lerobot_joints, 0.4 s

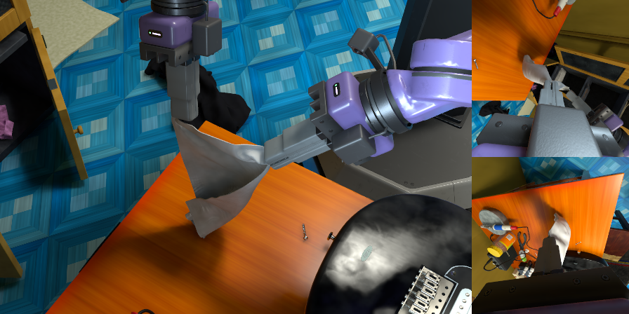R joints 91 21 105 45 56 93 84, 735 -176 918, 34 22 -92, -94 1 -34, 0. L joints 100 7 68 44 -25 -46 58, 734 -47 916, 40 -66 -63, 29 -56 77, 2. Torso joints 620. Camera 1127 122 1480, -52 -30 -80, -52 86 2
{"right_j1.pos": 91.1, "right_j2.pos": 20.9, "right_j3.pos": 104.8, "right_j4.pos": 44.8, "right_j5.pos": 55.9, "right_j6.pos": 93.4, "right_j7.pos": 83.6, "right_grip.pos": 0, "left_j1.pos": 100.2, "left_j2.pos": 7.1, "left_j3.pos": 68.2, "left_j4.pos": 44.3, "left_j5.pos": -25.4, "left_j6.pos": -45.8, "left_j7.pos": 58.4, "left_grip.pos": 2, "t1.pos": 619.9}

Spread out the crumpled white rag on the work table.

{"right_j1.pos": 89.4, "right_j2.pos": 22.4, "right_j3.pos": 110.0, "right_j4.pos": 45.9, "right_j5.pos": 54.9, "right_j6.pos": 76.8, "right_j7.pos": 85.8, "right_grip.pos": 0, "left_j1.pos": 103.2, "left_j2.pos": 5.1, "left_j3.pos": 58.0, "left_j4.pos": 48.3, "left_j5.pos": -25.8, "left_j6.pos": -13.0, "left_j7.pos": 78.8, "left_grip.pos": 0, "t1.pos": 619.8}
